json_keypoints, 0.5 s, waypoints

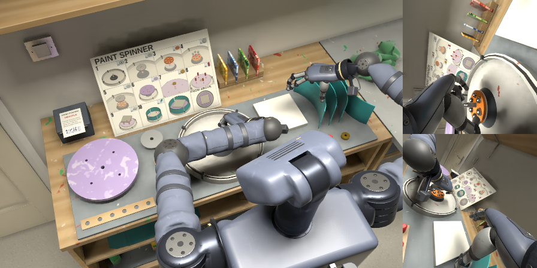R 542 -322 178, 15 20 -97, 57 78 25, 96, tips 15 -12 123, 24 105 124, 6 106 125, -10 40 66, -21 39 60. L 531 -36 74, 10 53 -84, -99 -3 -14, 45, tips 15 -4 114, 14 -85 118, 6 -44 73, -10 -41 63, -22 -40 57. Base. Camera -208 246 1199, 56 -15 -82, -30 -95 -3
{"right": {"points": [523.9, -346.1, 294.5, 508.4, -367.6, 163.9, 574.7, -276.8, 192.5], "thumb": [15.1, -12.3, 123.0], "index": [23.9, 105.4, 124.3], "middle": [5.9, 106.3, 125.3], "ring": [-10.2, 40.1, 66.2], "little": [-21.1, 38.6, 60.0]}, "left": {"points": [518.9, -99.7, 175.0, 498.7, -37.0, 69.5, 563.5, -35.0, 78.5], "thumb": [15.0, -4.0, 114.4], "index": [14.5, -85.0, 118.2], "middle": [6.3, -43.7, 73.4], "ring": [-9.8, -40.9, 63.4], "little": [-21.7, -39.6, 57.1]}, "base": [0.0, 0.0, 0.000]}

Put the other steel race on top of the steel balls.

{"right": {"points": [523.6, -345.8, 294.8, 508.2, -367.3, 164.2, 574.4, -276.5, 192.8], "thumb": [14.9, -12.0, 123.1], "index": [23.5, 105.5, 124.3], "middle": [5.5, 106.3, 125.3], "ring": [-10.4, 40.6, 66.3], "little": [-20.8, 38.6, 60.0]}, "left": {"points": [555.7, -1.5, 217.0, 519.0, 41.3, 101.7, 609.6, 44.7, 110.1], "thumb": [15.4, 11.5, 123.4], "index": [15.1, -105.4, 123.5], "middle": [6.3, -43.8, 73.6], "ring": [-9.8, -39.9, 65.9], "little": [-21.6, -39.5, 59.6]}}
